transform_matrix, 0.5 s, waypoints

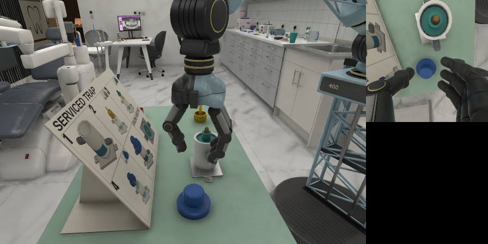R 820 43 963, 0 1 -100, -80 61 1, 56, tips 0 -39 176, 30 37 178, 0 40 178, -30 37 178. Camera 1037 428 1245, -38 -81 -45, -90 43 -1
matrix: -0.605 -0.796 0.001 0.820 -0.796 0.605 0.014 0.043 -0.012 0.008 -1.000 0.963; gripper: 0.056; thumb: 0.000 -0.039 0.176; index: 0.030 0.037 0.178; middle: 0.000 0.040 0.178; ring: -0.030 0.037 0.178

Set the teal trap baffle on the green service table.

matrix: -0.606 -0.795 -0.026 0.748 -0.796 0.605 0.024 -0.035 -0.003 0.035 -0.999 0.990; gripper: 0.054; thumb: 0.000 -0.041 0.176; middle: 0.000 0.038 0.178
